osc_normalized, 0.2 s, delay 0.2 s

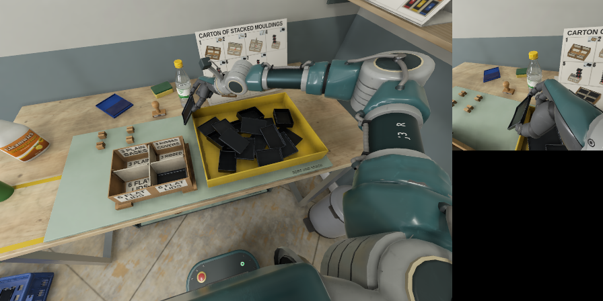R 650 -37 148, 0 66 -75, 100 1 1, 41, tips 15 9 124, 14 86 125, 6 45 62, -10 43 56, -22 42 51. Base. Camera 123 -22 576, 55 -15 -83, -26 -97 0

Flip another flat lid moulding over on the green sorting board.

[-0.005, 0.216, -0.045, 0.000, 0.000, 0.000, 0.43, 0.000, 0.000, 0.000, 0.000, 0.000, 0.000, 0.000, 0.000, 0.000, 0.000, 0.000, 0.000, 0.000, 0.000, 0.000, 0.000, 0.000, 0.000]
